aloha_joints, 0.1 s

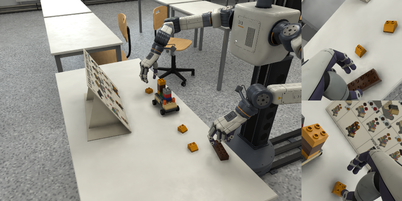R joints 74 42 -77 100 54 -66 44, 617 -136 854, 0 0 -100, 95 30 0, 44, tips 15 17 124, 24 76 126, 6 76 125, -10 40 65, -21 40 59. L joints 46 76 -53 102 71 -50 14, 548 400 819, 0 0 -100, -97 23 0, 43, tips 15 -17 124, 24 -76 125, 6 -76 125, -10 -40 66, -21 -40 59. Torso joints 600. Base. Camera 1066 959 1455, -32 -78 -53, -92 39 -2
[0.807, 1.321, -0.933, 1.787, 1.238, -0.867, 0.237, 0.45, 0.015, -0.017, 0.124, 0.024, -0.076, 0.125, 0.006, -0.076, 0.125, -0.010, -0.040, 0.066, -0.021, -0.040, 0.059, 1.293, 0.727, -1.349, 1.742, 0.942, -1.144, 0.762, 0.46, 0.015, 0.017, 0.124, 0.024, 0.076, 0.126, 0.006, 0.076, 0.125, -0.010, 0.040, 0.065, -0.021, 0.040, 0.059, 0.600, 0.000, 0.000, 0.000]

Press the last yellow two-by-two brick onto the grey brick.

[0.807, 1.320, -0.933, 1.786, 1.238, -0.867, 0.237, 0.46, 0.015, -0.018, 0.124, 0.024, -0.076, 0.125, 0.006, -0.076, 0.125, -0.010, -0.040, 0.065, -0.021, -0.040, 0.059, 1.241, 0.756, -1.358, 1.715, 0.939, -1.064, 0.696, 0.46, 0.015, 0.017, 0.124, 0.024, 0.077, 0.126, 0.006, 0.076, 0.125, -0.010, 0.040, 0.066, -0.021, 0.040, 0.059, 0.600, 0.000, 0.000, 0.000]
